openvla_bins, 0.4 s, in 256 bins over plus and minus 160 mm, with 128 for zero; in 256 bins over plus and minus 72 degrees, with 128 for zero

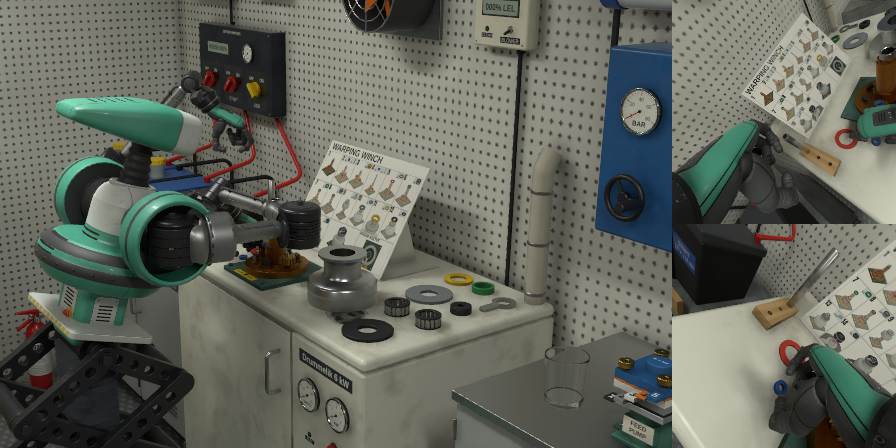R -243 83 2412, 1 96 29, 58 -24 78, 20, tips 17 22 106, 17 72 107, 7 43 74, -10 40 66, -21 39 59. L -281 -190 2506, -1 96 29, -100 2 -8, 18, tips 17 -23 106, 17 -70 108, 6 -44 74, -10 -40 66, -22 -39 59. Base. Camera 1595, 0 -96 -29

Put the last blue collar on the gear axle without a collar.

128 135 130 128 128 128 54 128 128 128 128 128 128 128 128 128 128 128 128 128 128 128 128 128 128 128 128 128 50 128 128 128 128 128 128 128 128 128 128 128 128 128 128 128 128 128 128
